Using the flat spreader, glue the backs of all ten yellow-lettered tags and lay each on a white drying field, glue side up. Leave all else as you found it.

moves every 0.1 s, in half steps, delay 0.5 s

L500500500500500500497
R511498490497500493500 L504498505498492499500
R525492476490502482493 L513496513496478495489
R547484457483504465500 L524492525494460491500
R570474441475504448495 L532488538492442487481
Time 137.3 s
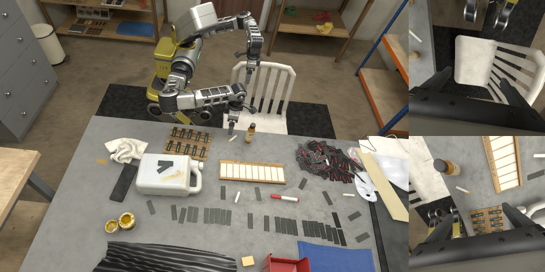C554 R544743439500600500482500402110e474687422 L574739525500600500518500598110e569696596

R583460432471502435500 L539484547488432485500
R585444432468500431495 L539484550484426485492
R584428440468496429500 L535484552481424485500
R581414457467490430495 L534484554480424487492
R571402479466482432500 L533482552477426487500
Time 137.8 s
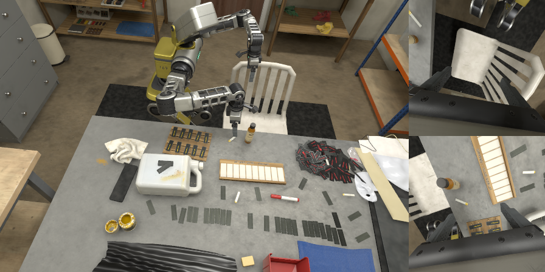C554 R552740432519598490480495402098e472690421 L578738529505600497496503600098e569695600

R562392500463476433495e532634492 L530482553474426488493e477490561
R552390522463472435500e529610500 L525482552473426487500
R538390541462468437495e522576507 L522480555470428488493
R525392564460462440500e516556508 L520480554466430490500
R513402583458458447494e514536507 L519482555465430491493
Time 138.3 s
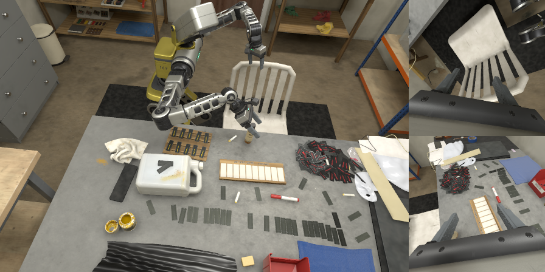C554 R574722417573561469476481405088e467708417 L588733543524597490434523571075e565693617

R501416601455456452500e505516503 L515482553463430490500
R489430615454454458495e494486498 L513480554461432491493
R485454596463462469500 L509486542467448493500
R489478557478478483500 L504492524482470495500
R494494532487488491500 L501496510489484498500
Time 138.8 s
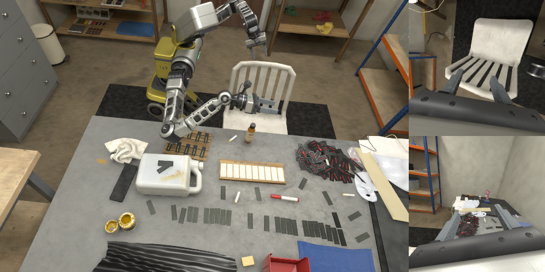C554 R585696425598506483487462409078e473732417 L593729556541590486410543513061e558692634

R495496526490490493500 L502496508492488497500
R495496526492490495500 L501498510492490497500
R495496523491492496500 L500498507491490499500
R494498524491492496500 L502496508491490499500
R494498524489492495500 L501496510494488498500
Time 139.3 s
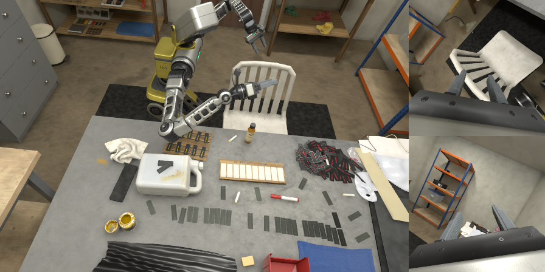C554 R583680449594474521499434425067e472730416 L596725568555582485423543453047e551695645

R495498523489490495500 L501496510494488498500
R494498524491490496500 L502496508491488499500
R494498524492492495500 L501498510491490499500
R495498523490492493494 L501498510492490497493
R494500524486490496500e503498499 L501496510489486498500
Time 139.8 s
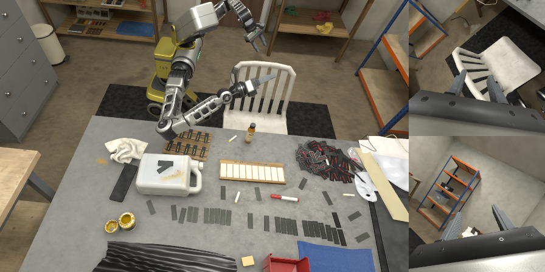C554 R581679456591472532502427431067e470725416 L596724571558580484429540442047e549696648

R490504527486488496500e526550500 L500496512488486497500
R489504528484486495500e513526499 L500496512488486497500
R488504540483484493500e513512499 L500496512489486498500
R487504542480486494500 L498496513488486500500
R488506533484488495500 L500496512487486498500
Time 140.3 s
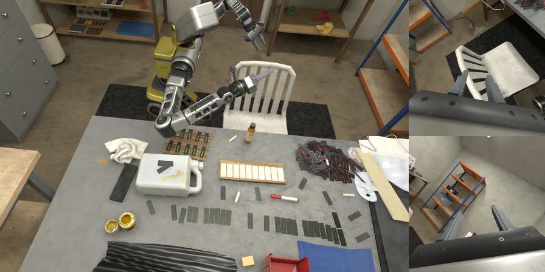C554 R580678462587471540502422438065e469720416 L597723573561578485436537433040e548697650

R490506529486488496500 L501496510488486497500
R489508536484488495495 L500496514488484497494
R478526560465480491500 L498492525474472495500
R465550587444470490495e544534505 L495486537459458493492
R462566587433468489500e543516504 L494488534461460494500
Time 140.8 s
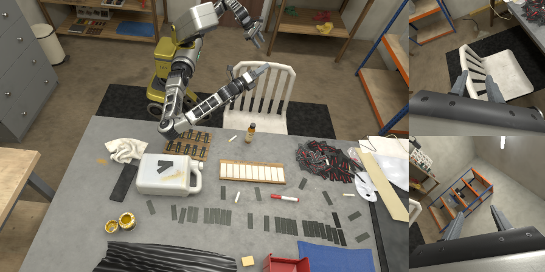C554 R577680470581474552504414450061e472724416 L596722577565575485447530421040e545698653

R465578575429470492496e541502503 L495492526472472496500
R472588553427476495500 L498496511485486497500
R481592533424484496497 L499500504
R490590508424490496500 L500500500
R499584490424496496496
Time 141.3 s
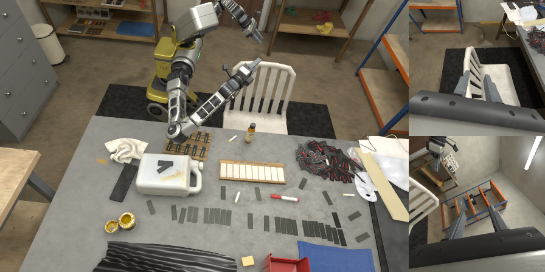C554 R571686485569487571505403477051e480733417 L596720582572568485469512406032e540702658

R508572469424504496500
R516558450423512493497
R521538435426518490500
R524518423429524487496
R525498418433528485500
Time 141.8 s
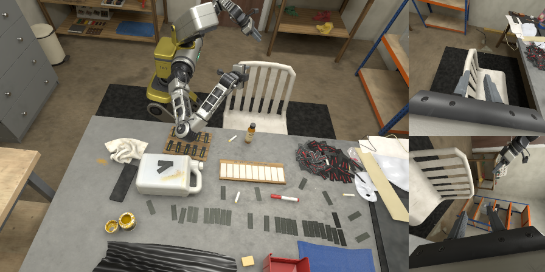C554 R565712497555542572496415552040e490731417 L595719586575564486482500402032e537704661

R522484419437530483500
R517480434450524484500
R511482454467518488500
R506490476484510495500
hold
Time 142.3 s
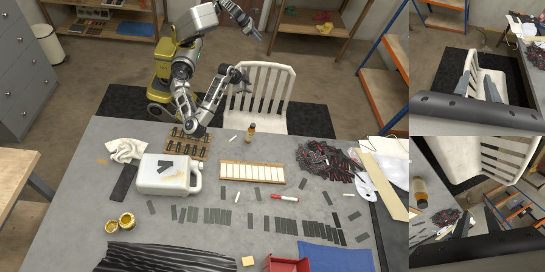C554 R570722481568571521503468595033e500725419 L595719586575564486482500402032e537704661

hold
R500502500500500500500
hold
hold
B500500497
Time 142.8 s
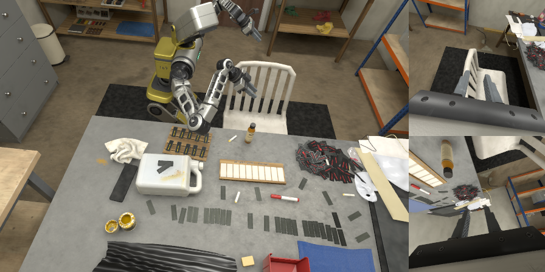C554 R574718468575564486518500598033e504721420 L595719586575564486482500402032e537704661

B500500490
B500500482
B500500475
R498500499 B500500468
L501500498 B500500461
B500500455
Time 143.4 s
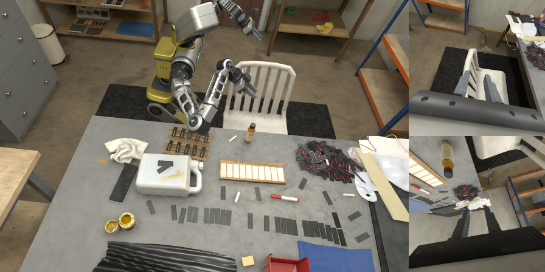C554 R574718468575564486518500598033e504721420 L595719586575564486482500402032e538704660

B500500449
B500500442
R498500499 B500500437
L499500497 B500500433
B500500429
